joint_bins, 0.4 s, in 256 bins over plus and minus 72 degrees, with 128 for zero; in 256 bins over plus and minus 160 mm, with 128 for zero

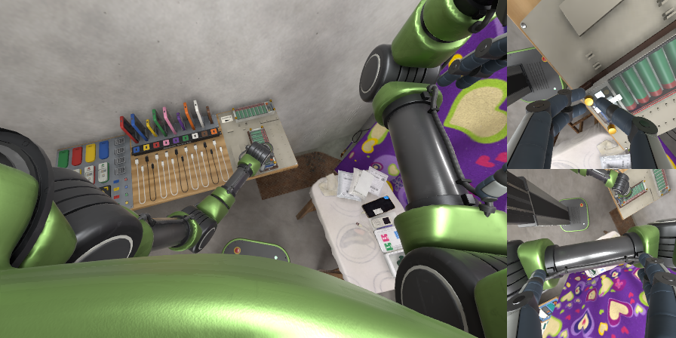R joints -3 76 130 -2 114 2, 271 -207 1622, 0 0 -100, 100 0 0, 126, tips 0 -75 146, 12 74 147, -12 74 147. L joints -24 6 77 -8 -43 -168, 526 37 900, 0 0 -100, 96 -27 0, 13, tips 0 15 145, 12 -17 147, -12 -14 146. Torso joints 832. Base. Head 10 66. Camera 93 9 1814, 40 7 -91, 17 -99 0

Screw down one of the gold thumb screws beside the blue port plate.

128 128 128 128 128 128 255 128 128 128 128 128 128 128 128 128 128 127 134 129 123 127 31 128 129 128 128 129 128 128 130 129 128 128 128 128 128 128
